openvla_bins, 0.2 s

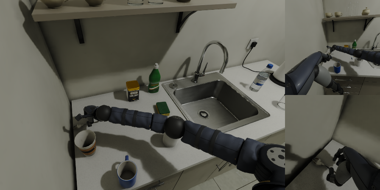R -303 141 850, -38 69 62, -46 -72 52, 13, tips 18 27 106, 18 66 108, 7 44 74, -10 40 66, -21 40 59. L 34 298 258, 28 20 94, 64 69 -33, 96, tips 15 12 123, 21 -106 124, 4 -106 125, -13 -107 122, -28 -104 102. Camera 731, 4 -73 -68

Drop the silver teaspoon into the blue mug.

123 138 136 128 129 129 34 128 128 128 128 128 128 128 128 128 128 128 128 128 128 128 128 128 128 128 128 128 255 128 128 128 128 128 128 128 128 128 128 128 128 128 128 128
